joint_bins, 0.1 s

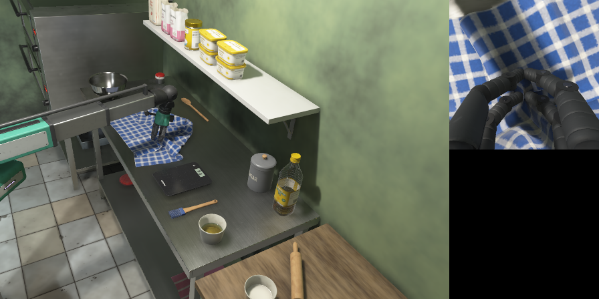R joints -59 199 203 8 -102 -56, 456 727 46, -22 -10 -97, -43 90 0, 0, tips 18 -5 147, 18 6 147, -18 8 147, -18 -9 147. Torso joints 854. Camera 1059 -688 1039, -15 81 -56, 97 24 9

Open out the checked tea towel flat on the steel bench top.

128 128 128 128 128 128 0 128 128 128 128 128 128 128 128 128 128 128 128 123
